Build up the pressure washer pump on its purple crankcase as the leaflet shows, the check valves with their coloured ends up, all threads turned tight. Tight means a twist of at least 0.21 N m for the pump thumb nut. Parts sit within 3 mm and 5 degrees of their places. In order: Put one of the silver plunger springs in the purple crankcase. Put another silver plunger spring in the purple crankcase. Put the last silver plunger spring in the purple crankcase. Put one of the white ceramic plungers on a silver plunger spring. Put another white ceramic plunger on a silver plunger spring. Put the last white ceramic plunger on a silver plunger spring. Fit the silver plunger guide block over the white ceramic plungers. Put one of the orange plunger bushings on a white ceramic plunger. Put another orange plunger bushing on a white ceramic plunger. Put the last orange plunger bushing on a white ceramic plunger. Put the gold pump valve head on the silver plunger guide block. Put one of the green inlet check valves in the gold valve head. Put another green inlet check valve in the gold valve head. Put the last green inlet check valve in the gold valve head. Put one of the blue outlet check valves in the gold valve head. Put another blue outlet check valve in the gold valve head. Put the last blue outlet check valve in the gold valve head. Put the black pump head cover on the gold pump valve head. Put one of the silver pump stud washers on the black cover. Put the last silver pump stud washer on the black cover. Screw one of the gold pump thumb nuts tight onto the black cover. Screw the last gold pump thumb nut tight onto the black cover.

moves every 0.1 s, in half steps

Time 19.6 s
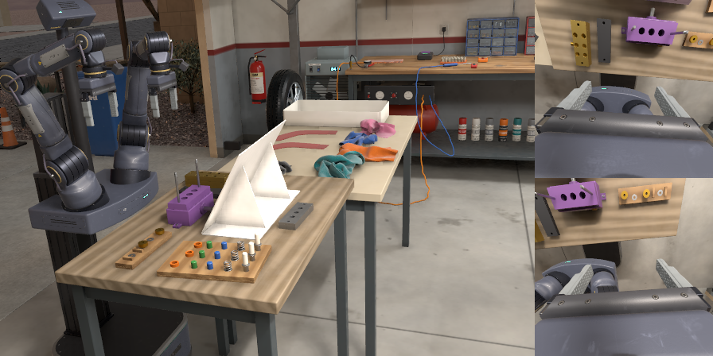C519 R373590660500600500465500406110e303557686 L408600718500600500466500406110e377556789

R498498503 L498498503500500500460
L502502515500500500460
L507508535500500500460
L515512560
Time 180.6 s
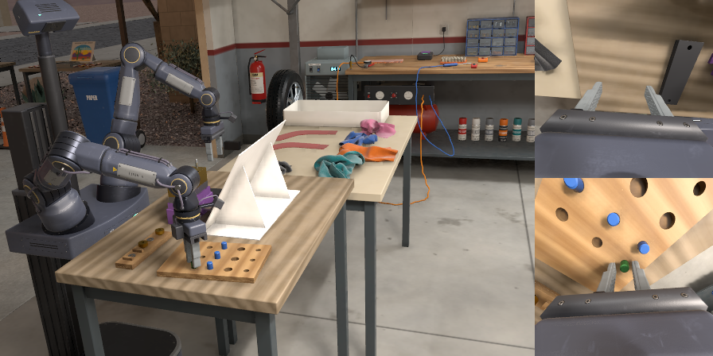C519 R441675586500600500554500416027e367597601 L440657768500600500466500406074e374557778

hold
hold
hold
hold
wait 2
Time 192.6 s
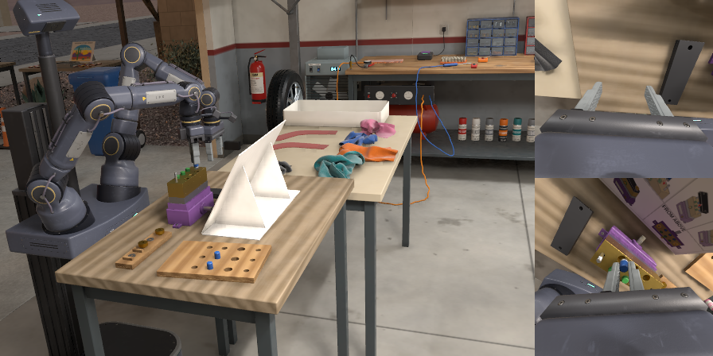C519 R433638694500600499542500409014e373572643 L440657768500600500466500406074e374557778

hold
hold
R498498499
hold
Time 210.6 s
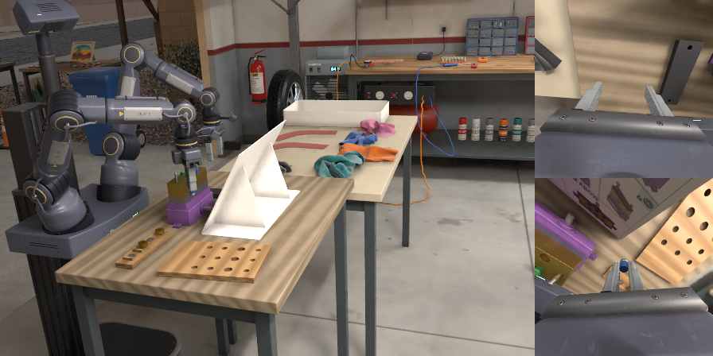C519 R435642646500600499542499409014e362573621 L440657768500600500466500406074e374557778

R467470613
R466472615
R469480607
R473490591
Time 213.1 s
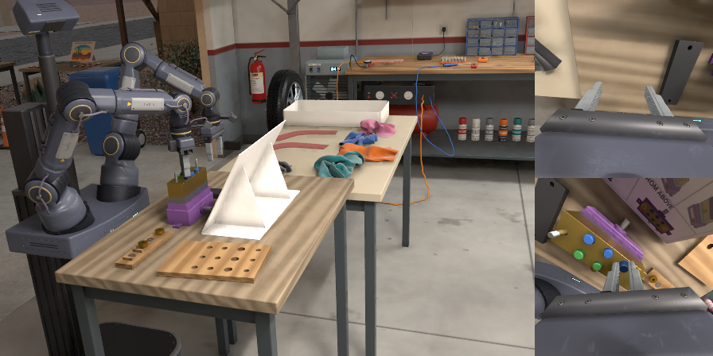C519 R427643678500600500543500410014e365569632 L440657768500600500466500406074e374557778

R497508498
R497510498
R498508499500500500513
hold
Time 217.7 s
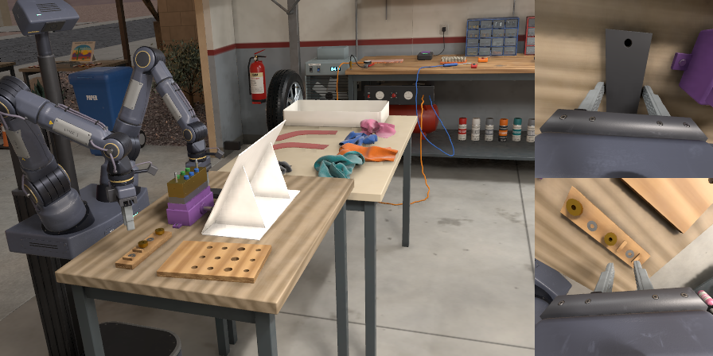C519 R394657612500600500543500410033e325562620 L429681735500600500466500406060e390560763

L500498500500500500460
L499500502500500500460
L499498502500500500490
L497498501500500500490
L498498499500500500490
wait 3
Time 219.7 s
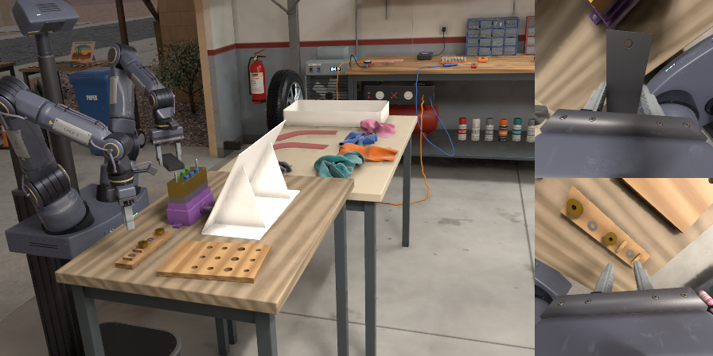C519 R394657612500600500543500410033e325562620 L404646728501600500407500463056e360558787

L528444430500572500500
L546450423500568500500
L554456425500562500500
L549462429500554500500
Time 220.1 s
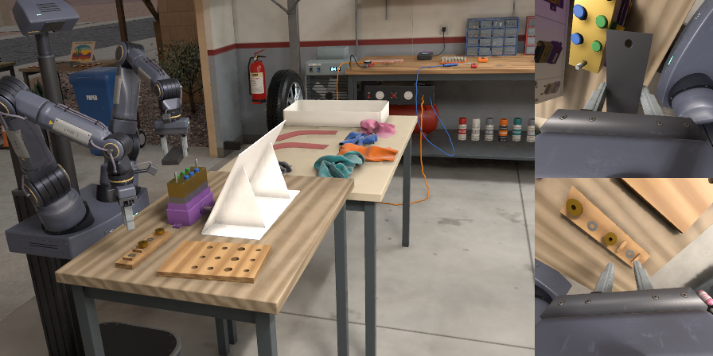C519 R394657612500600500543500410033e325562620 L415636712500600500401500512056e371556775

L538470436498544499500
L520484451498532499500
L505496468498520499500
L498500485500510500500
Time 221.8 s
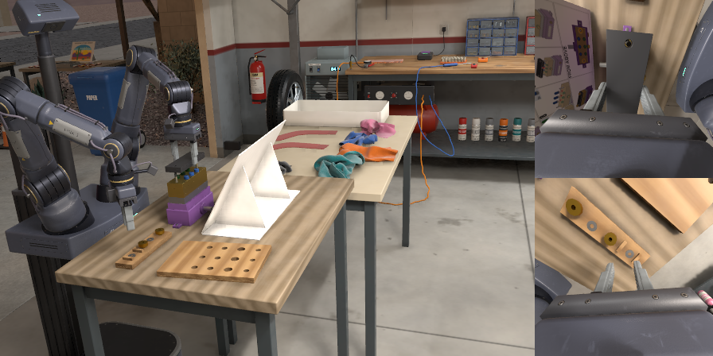C519 R394657612500600500543500410033e325562620 L426636687500600500406500534056e386558752

L496506502
L499506502
L499504502
hold
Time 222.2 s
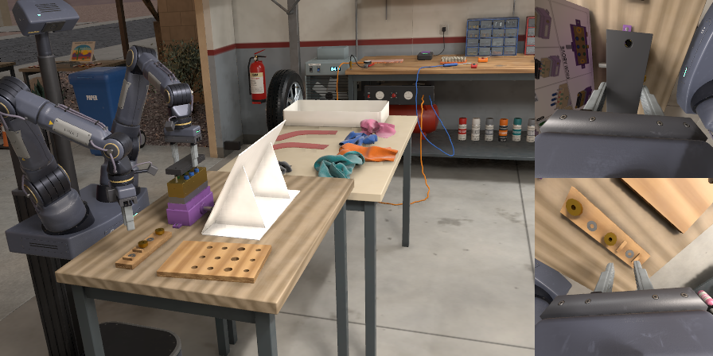C519 R394657612500600500543500410033e325562620 L426638688500600500406500534056e386558752

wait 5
L496496502
hold
hold
hold
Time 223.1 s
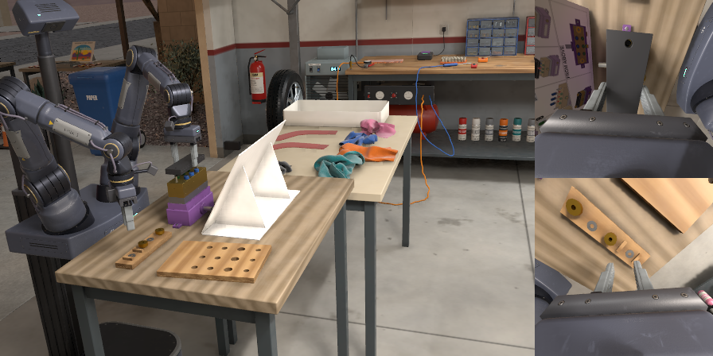C519 R394657612500600500543500410033e325562620 L426638688500600500406500534056e386558752

L497506501
L497514501
L499514502
L499508502
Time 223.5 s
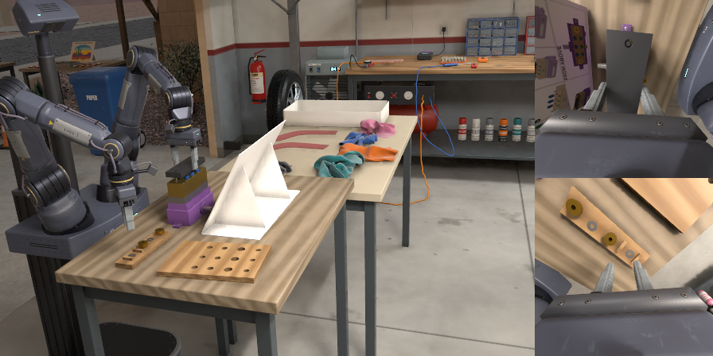C519 R394657612500600500543500410033e325562620 L426640688500600500406500534056e386558751

hold
hold
hold
L497506501
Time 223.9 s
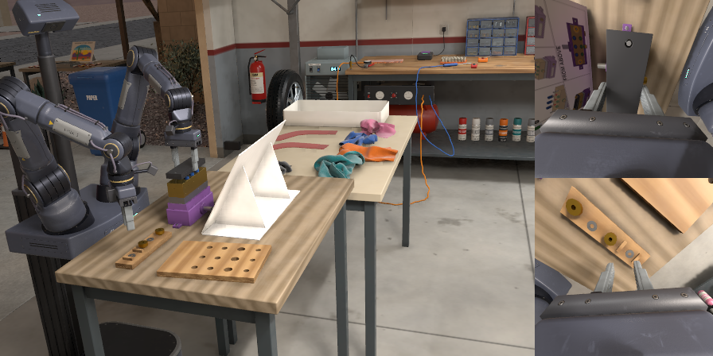C519 R394657612500600500543500410033e325562620 L426641688500600500406500534056e386558751

L497512501
L499512502
L499510502498500499518
L497506501
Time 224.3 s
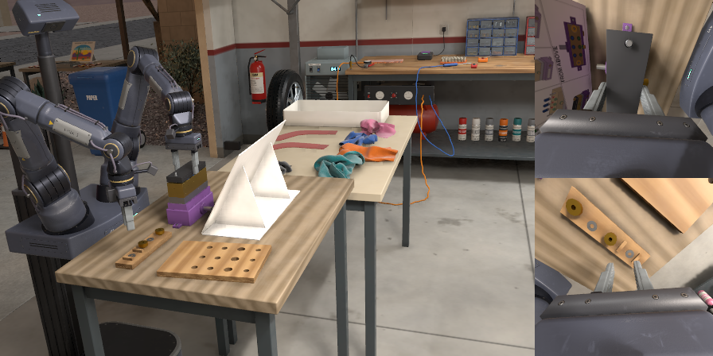C519 R394657612500600500543500410033e325562620 L426645688500600499406500534056e387558751

L497500501
hold
L497500501
hold
hold
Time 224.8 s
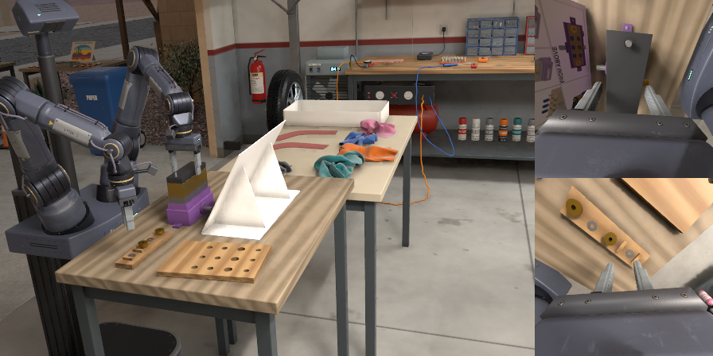C519 R394657612500600500543500410033e325562620 L426645688500600499406500534074e387558751

hold
hold
R503506518 L499476502
R511514537 L500450504
R519522558 L503434518500496500500
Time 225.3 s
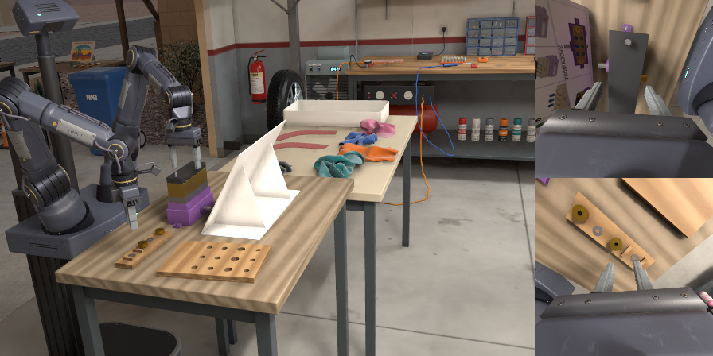C519 R396659618500600500543500410033e327562620 L426638689500600499406500533074e386558752

R523530570 L510432538500490500500
R523536570e545516483 L519442570500482500500
R520538561 L526458593500478500500
R514534543 L530474609502472501500
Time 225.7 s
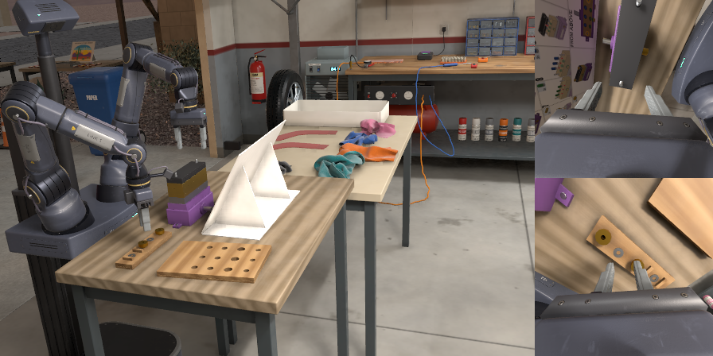C519 R401667632500600500543500410033e336565617 L431627705500600499402500520074e381556762

R506524525 L532490614502468501500
R501514510 L534502618500464500500
R498504503 L534508618501464498500
L531514616503464499500
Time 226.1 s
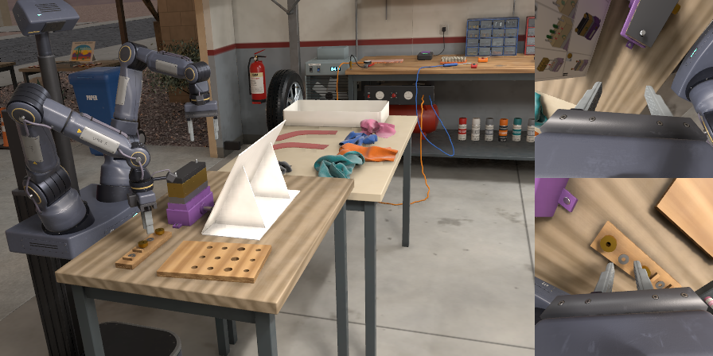C519 R402670634500600500543500410033e340567616 L438628730500600499400500493074e375556773

L532518614500464500500
L533524613500464500500
L532528610500468500500
L528530601503472499500
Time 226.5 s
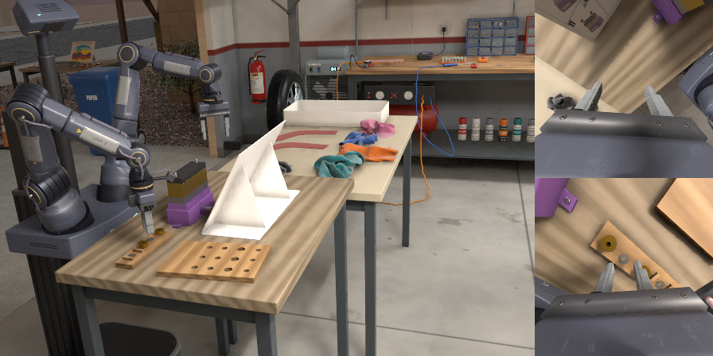C519 R402670634500600500543500410033e339567616 L446633755500600499405499468074e372557777

L524530589503476499500
L517526561501484498500
L510522538500490500500
L503512518500494500500
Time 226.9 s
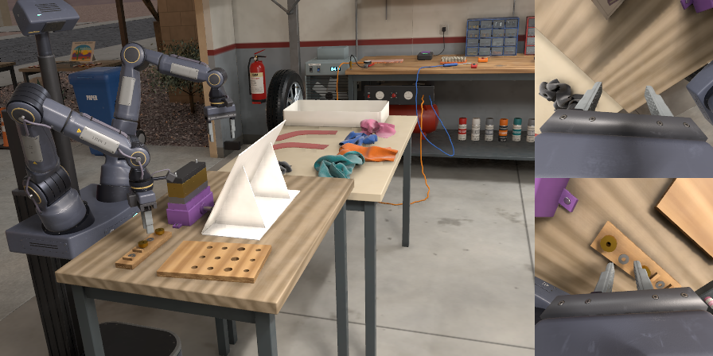C519 R402670634500600500543500410033e339567616 L449639767500600499409499458074e375557777

hold
L498498499501500498500
hold
R498500499
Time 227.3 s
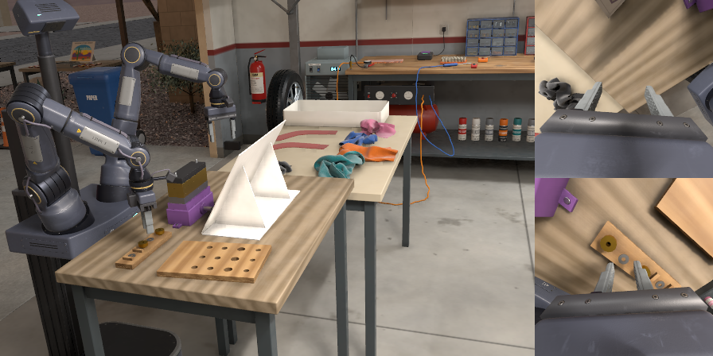C519 R402670634500600500543500410033e339567616 L449639767500600500410500457074e375557777

R500504500
R500508500
R498510499
R497512501
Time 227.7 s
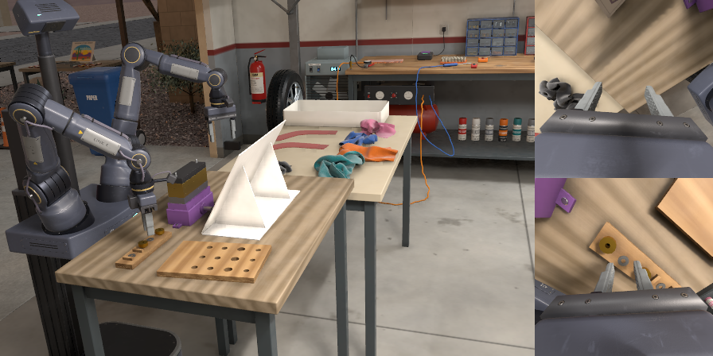C519 R402672634500600500543500410033e341567616 L449639767500600500410500457074e375557777

R497512501
R497510501
R498510499
R498510499
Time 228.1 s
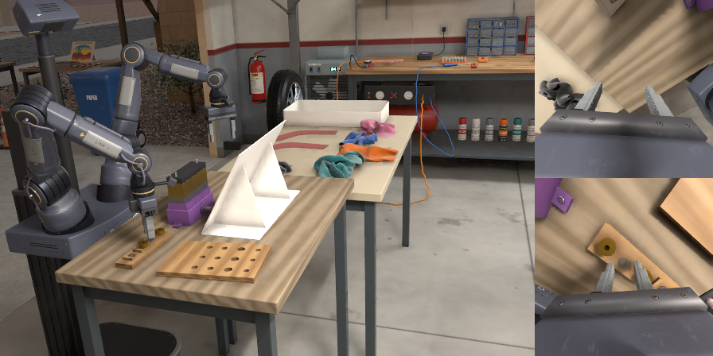C519 R402674634500600500543500410033e342568615 L449639767500600500410500457074e375557777

R498510499
R497510501
R497512501
R497510501
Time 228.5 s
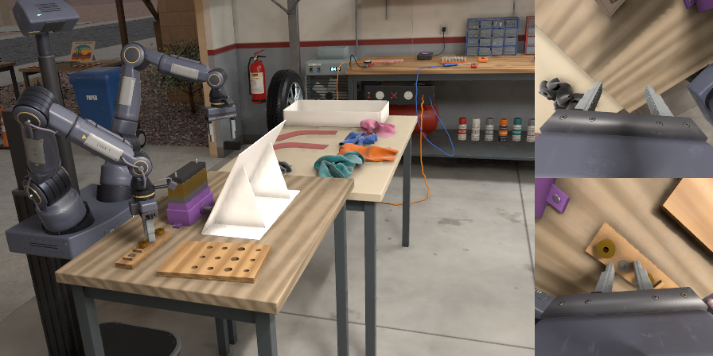C519 R402677634500600500543500410033e344569615 L449639767500600500410500457074e375557777

R498508499
R498506499
R498504499
R498500499500500500467
hold
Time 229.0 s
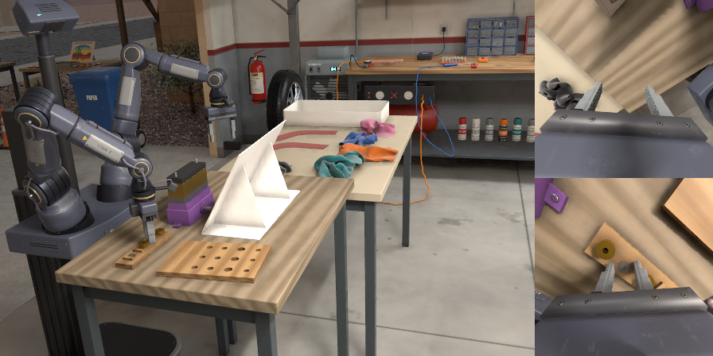C519 R402678634500600500543500410033e345569614 L449639767500600500410500457074e375557777

hold
hold
hold
hold
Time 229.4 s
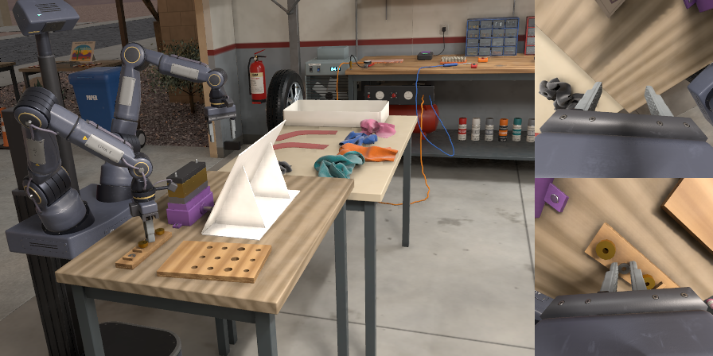C519 R402678634500600500543500410020e345569614 L449639767500600500410500457074e375557777

R497478501
R500454504
R507432516
R512418530
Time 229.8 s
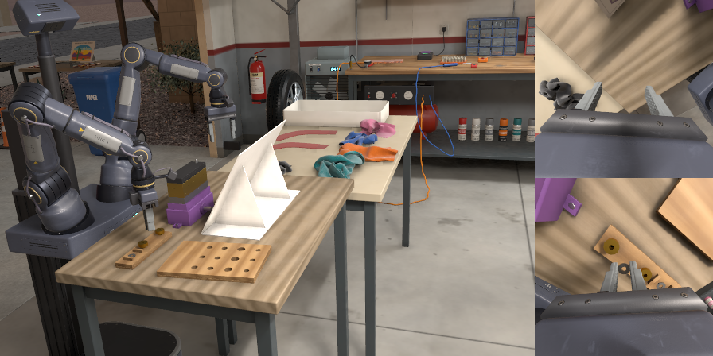C519 R403667636500600500543500410020e340566617 L449639767500600500410500457074e375557777

R519410546
R526408558
R532412568
R531422572
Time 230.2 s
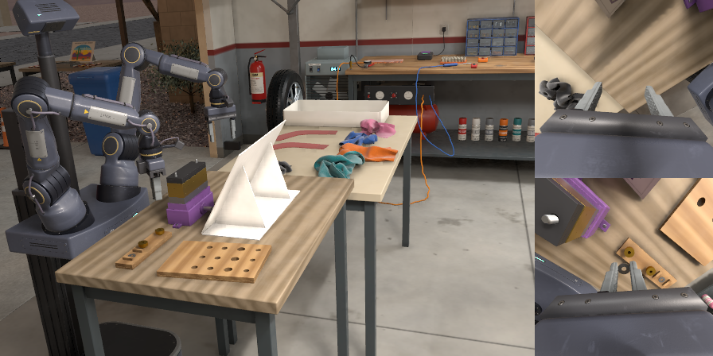C519 R409647649500600500543500410020e339563622 L449639767500600500410500457074e375557777

R536426577
R536434577
R533450573
R528468566
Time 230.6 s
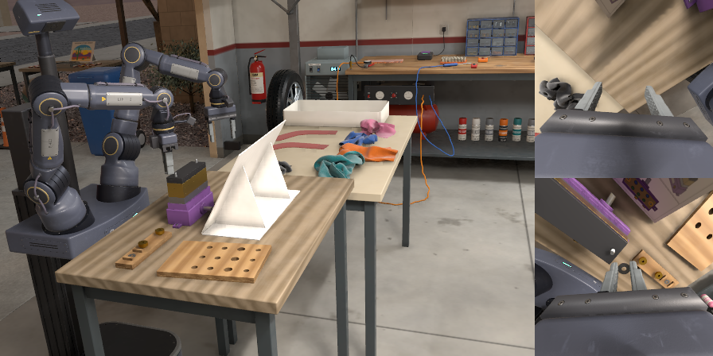C519 R417635666500600500543500410020e349564627 L449639767500600500410500457074e375557777

R520494545
R511510525
R504512509
hold
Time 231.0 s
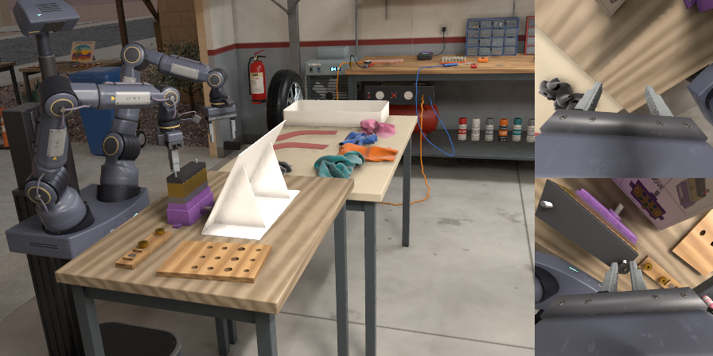C519 R420636671500600500543500410020e354565629 L449639767500600500410500457074e375557777

hold
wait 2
R501498498
R504502498
R501506498
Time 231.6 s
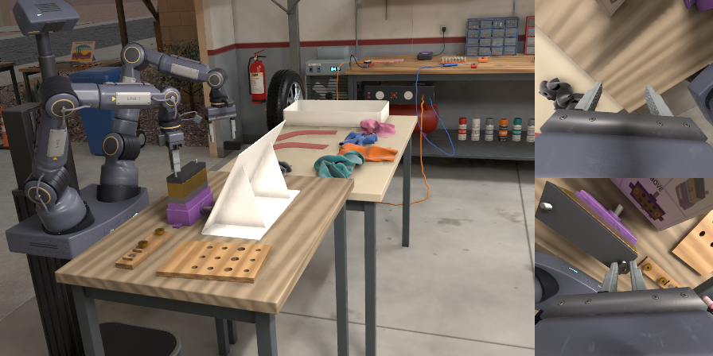C519 R420636671500600500543500410020e355565629 L449639767500600500410500457074e375557777

R498510499e504506493
R497510498
R497510498
R497512498
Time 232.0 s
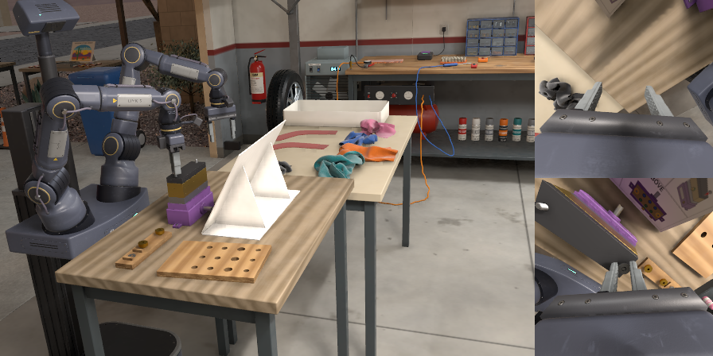C519 R420638671500600500543500410020e356566629 L449639767500600500410500457074e375558777

R497512498
R497510498
R498508499500500500513
hold
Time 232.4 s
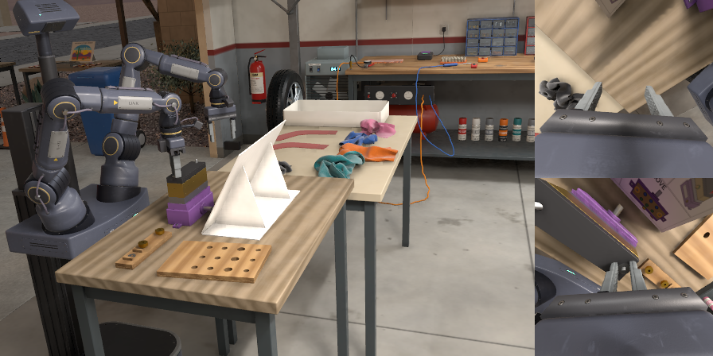C519 R420641671500600500543500410020e356567628 L449639767500600500410500457074e375558777

hold
R497500498
hold
hold
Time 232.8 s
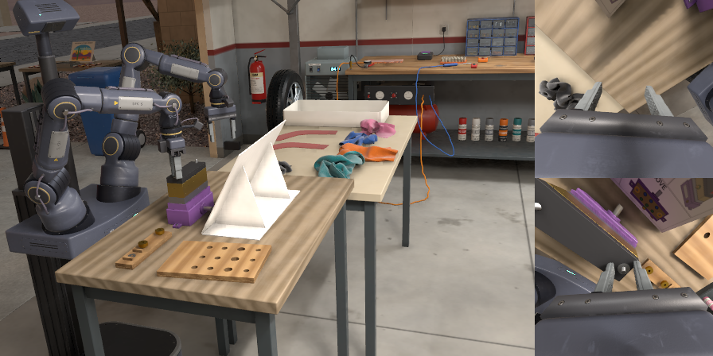C519 R421641671500600500543500410033e356567628 L449639767500600500410500457074e375558777

hold
hold
hold
R491480495
R484466488500496500500
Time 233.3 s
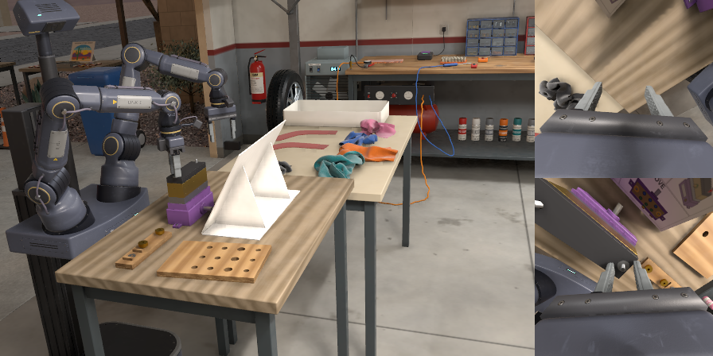C519 R420638670500600500543500410033e355566628 L449639767500600500410500457074e375558777

R469470470500492500500
R455488447500488500500
R445510425500484500500
R441530407500478500500
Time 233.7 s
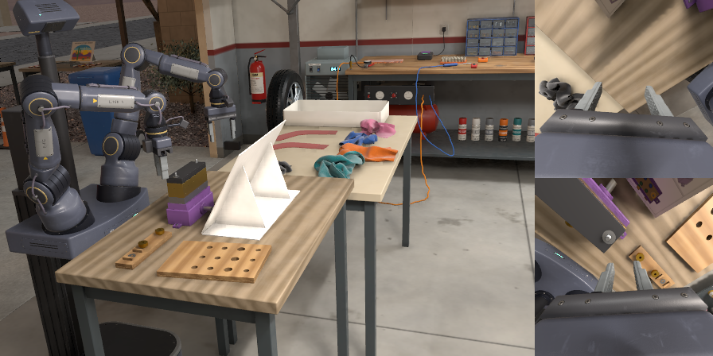C519 R410638657500600500552500415033e343563625 L449639767500600499410500457074e375558777

R449544398500476500500
R457552397500476500500
R464556397500474500500
R469558395500474500500
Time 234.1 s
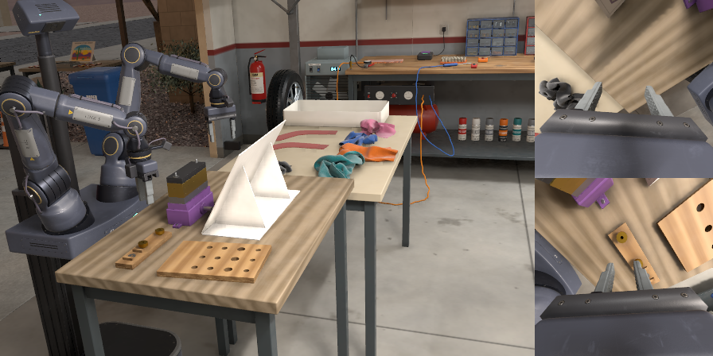C519 R402650635500600500568500426033e331562621 L449639767500600499410500457074e375558777

R474560399500474500500
R473566400498476499500
R472564411498478499500
R473558424498482499500e500518469
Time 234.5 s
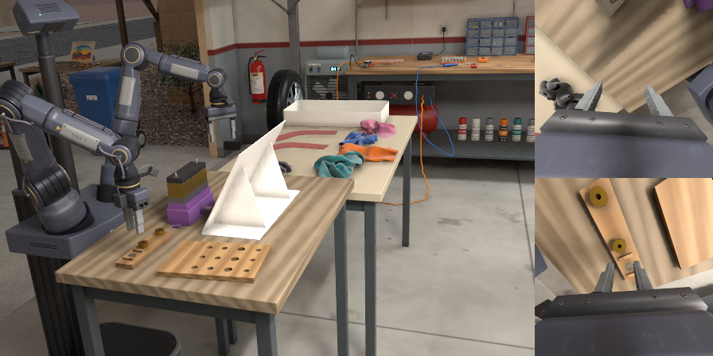C519 R396664614500600500579500439033e329564617 L449639767500600500410500457074e375558777

R480544448500488500500
R486534468500492500500
R494516487
hold
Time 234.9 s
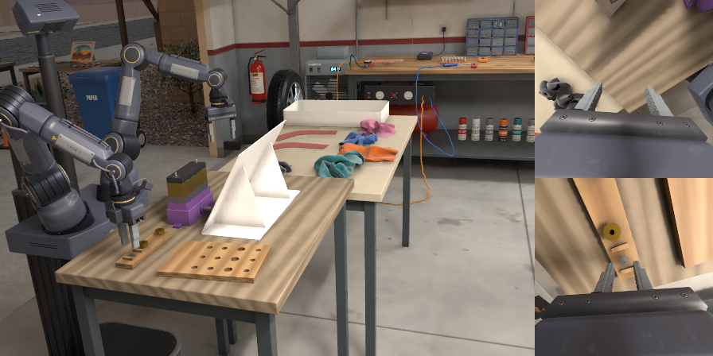C519 R394670608500600500582500443033e329567613 L449639767500600500410500457074e375557777

hold
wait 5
R499502502
R498506503
R498510503
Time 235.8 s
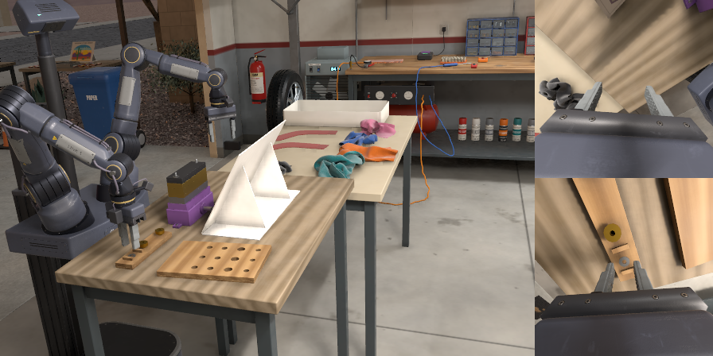C519 R394671609500600500582500443033e330567612 L449639767500600500410500457074e375557777

R499510502
R499510502
R497510501
R497512501
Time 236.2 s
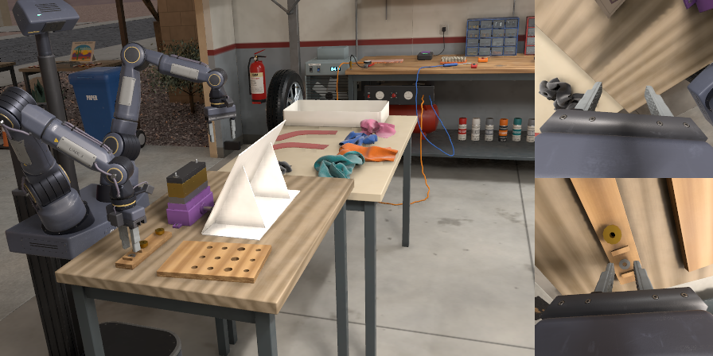C519 R394673609500600500582500443033e331568612 L449639767500600500410500457074e375557777

R498512499
R498510499
R498510499
R497510501
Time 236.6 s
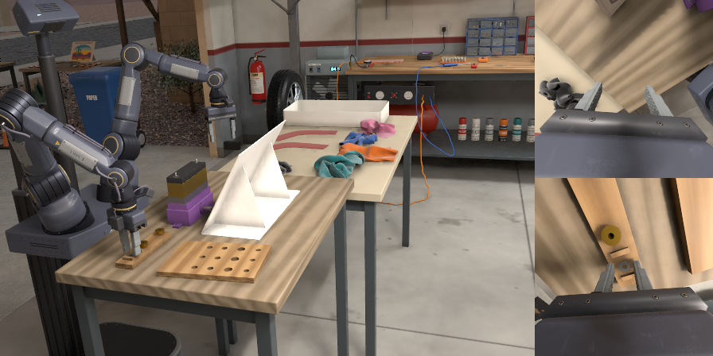C519 R394676609500600500582500443033e332569610 L449639767500600500410500457074e375557777

R497510501
R497510501
R498508499
R498504499
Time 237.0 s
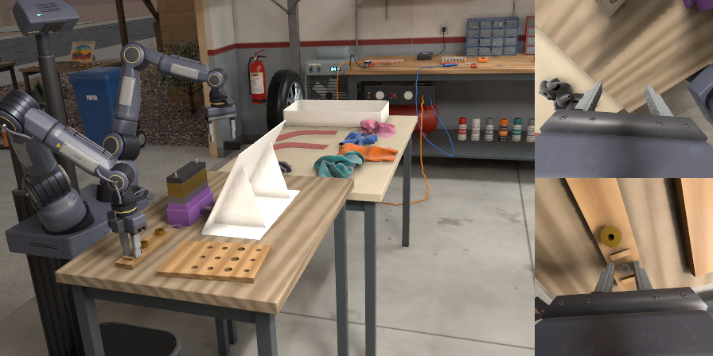C519 R394678609500600500582500443033e333570610 L449639767500600500410500457074e375557777

R498500499
hold
hold
hold
hold
hold
R498500499500500500467
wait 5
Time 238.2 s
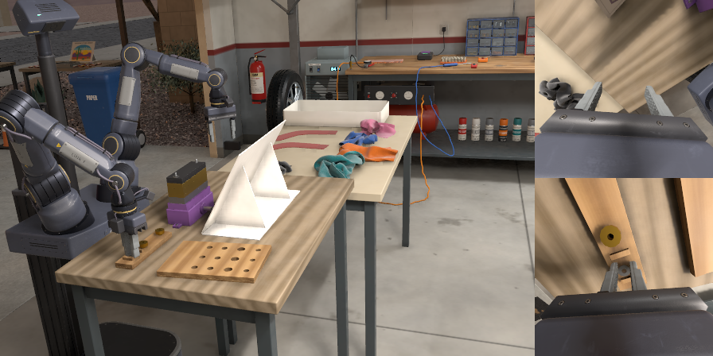C519 R394678609500600500582500443020e333570610 L449639767500600500410500457074e375557777

hold
hold
R499476502
R500450504
R504424516500502500500
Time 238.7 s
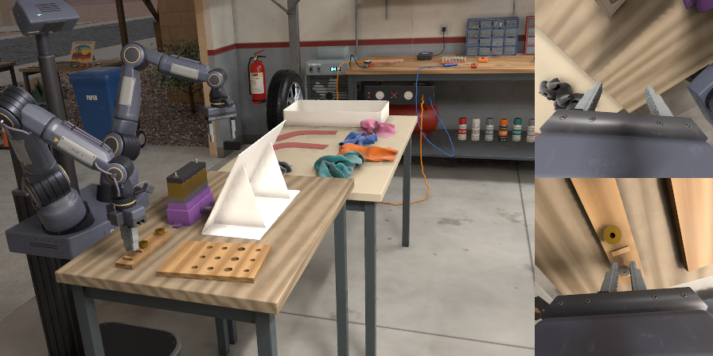C519 R394670610500600500582500443020e331568612 L449639767500600500410500457074e375557777

R511410532500506500500
R520406552500510500500
R529410573500512500500
R533424585500512500500
